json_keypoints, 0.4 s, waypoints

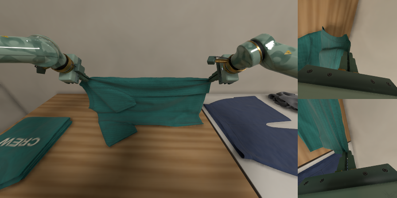R 684 -317 270, 70 0 -72, 72 0 70, 4. L 685 317 272, 70 -1 -71, 71 0 70, 4. Base. Head 0 34. Camera 206 0 475, 83 0 -56, 0 -100 0
{"right": {"points": [600.6, -317.6, 356.4, 675.6, -317.0, 262.0, 693.0, -317.1, 278.8]}, "left": {"points": [600.7, 318.6, 358.1, 693.2, 317.5, 280.7, 676.3, 317.4, 264.1]}, "base": [0.0, 0.0, 0.000], "head": [0.000, 0.599]}

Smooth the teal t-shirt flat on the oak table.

{"right": {"points": [622.9, -317.3, 371.7, 699.9, -316.9, 278.8, 717.6, -316.9, 296.9]}, "left": {"points": [623.6, 319.0, 373.8, 716.6, 318.2, 297.3, 702.6, 318.1, 282.9]}}
